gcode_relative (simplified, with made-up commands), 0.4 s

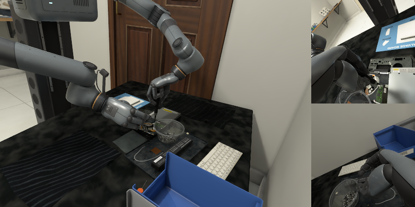R 542 -29 637, 30 81 -50, 94 -35 1, 8, tips 16 29 123, 25 64 125, 6 44 75, -13 40 67. L 486 129 623, -3 -7 -100, 75 65 -7, 8, tips 16 -34 123, 24 -57 124, 6 -59 124, -14 -43 56. Base. Camera 883 -468 960, -50 74 -44, 81 59 7

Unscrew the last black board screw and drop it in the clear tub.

T1 G91 G1 X-0.6 Y0.3 Z0.6
T2 G91 G1 X1.8 Y0.9 Z-1.0 A-1.2 B-1.1 C-50.2 S0.0
